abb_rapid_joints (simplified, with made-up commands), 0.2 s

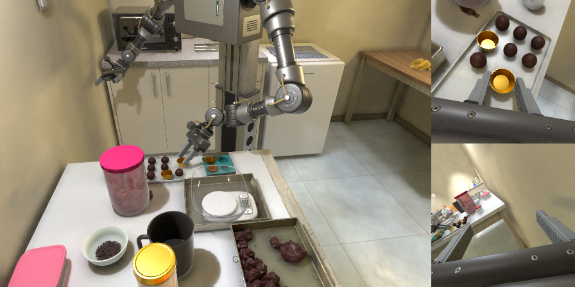R joints -33 52 -3 68 -1 65 -128, 318 -546 154, 82 57 -7, 54 -81 -23, 110. L joints 22 38 -88 104 25 -47 -131, 413 149 42, 62 -27 -73, -39 -92 1, 42. Torso joints 890. Base. Camera 1024 855 711, -63 -55 -54, -66 75 1
T_ROB_R: MoveAbsJ [-33.1,52.2,-2.6,68.4,-0.9,64.9,-128.0], v10, fine, tool0;
T_ROB_R: g_MoveTo 110.0;
T_ROB_L: MoveAbsJ [21.9,37.9,-88.5,103.8,24.7,-46.6,-131.3], v10, fine, tool0;
T_ROB_L: g_MoveTo 41.9;
Set_torso [890.0];
Set_base [0.0,0.0,0.0];

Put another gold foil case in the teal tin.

T_ROB_R: MoveAbsJ [-33.0,52.2,-2.6,68.3,-0.9,65.0,-128.0], v10, fine, tool0;
T_ROB_L: MoveAbsJ [18.2,43.1,-89.3,110.7,34.3,-48.4,-136.7], v300, fine, tool0;
T_ROB_L: g_MoveTo 40.9;
Set_base [-0.1,0.0,0.0];
